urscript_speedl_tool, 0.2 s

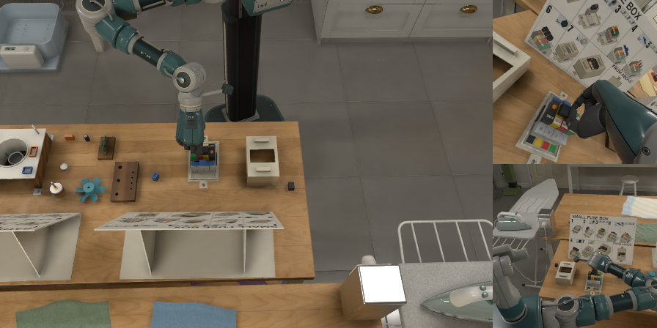R -114 1085 660, 0 100 0, 1 0 -100, 8, tips 15 32 124, 16 63 125, 6 45 63, -10 43 56, -22 41 51. Base. Camera 1172, 2 87 49, 100 -2 0

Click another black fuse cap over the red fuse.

speedl(in_tool([0.000, -0.002, 0.033, 0.00, 0.00, 0.00]), a=5)
rq_move(255)
set_thumb([0.000, 0.000, 0.000])
set_index([0.000, 0.000, 0.000])
set_middle([0.000, 0.000, 0.000])
set_ring([0.000, 0.000, 0.000])
set_little([0.000, 0.000, 0.000])
set_base([0.000, 0.000, 0.00])
